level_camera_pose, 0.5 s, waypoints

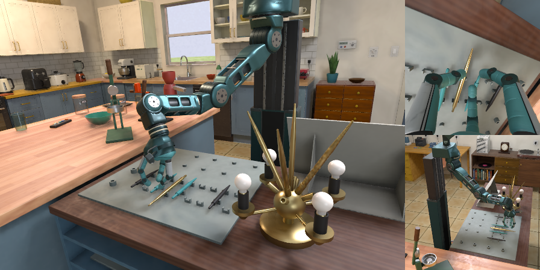R -172 399 752, -22 98 1, -75 -17 64, 31, tips 0 -23 152, 21 12 153, -21 12 152. Base. Camera 481, -2 31 95, 100 6 0
R457600438478598501425483564031t500500500i500500500m500500500 B500500500

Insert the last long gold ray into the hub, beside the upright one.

R457606439475597494414481548031t500499500
